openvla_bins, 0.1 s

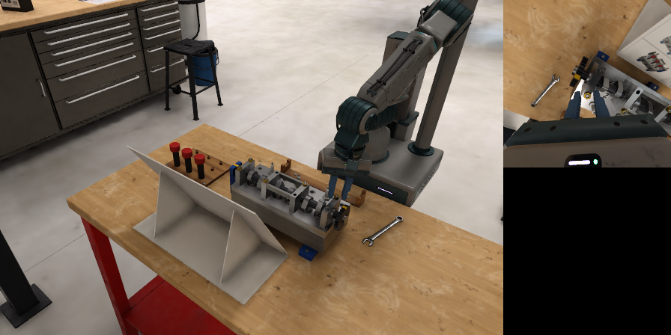R 221 66 955, -6 81 58, -100 -9 3, 23. Base. Camera 783, 0 -81 -58

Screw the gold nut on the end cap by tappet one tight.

128 128 128 128 92 99 53 128 128 128
